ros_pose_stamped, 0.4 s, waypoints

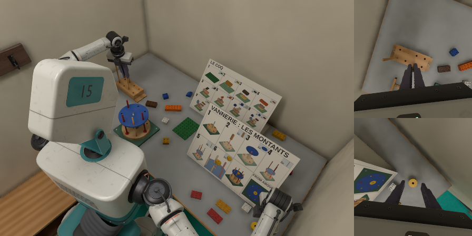R 198 -590 827, 0 0 -100, -95 -32 0, 56. L 625 305 925, 15 3 -99, 21 -98 0, 7. Base. Camera -184 -427 1812, 57 28 -77, 45 -89 0
right_pose: {position: {x: 0.1983, y: -0.5898, z: 0.8272}, orientation: {x: -0.811, y: 0.585, z: 0.000, w: 0.001}}
right_gripper: {position: 0.0563}
left_pose: {position: {x: 0.6254, y: 0.3054, z: 0.9252}, orientation: {x: -0.991, y: -0.106, z: -0.076, w: 0.006}}
left_gripper: {position: 0.0071}
base: {forward: 0.0000, left: 0.0000, turn_left: 0.000}

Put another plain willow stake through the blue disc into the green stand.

right_pose: {position: {x: 0.1982, y: -0.5899, z: 0.8275}, orientation: {x: -0.811, y: 0.585, z: -0.001, w: 0.001}}
left_pose: {position: {x: 0.6259, y: 0.3053, z: 0.9333}, orientation: {x: -0.992, y: -0.106, z: -0.076, w: 0.006}}
left_gripper: {position: 0.0000}
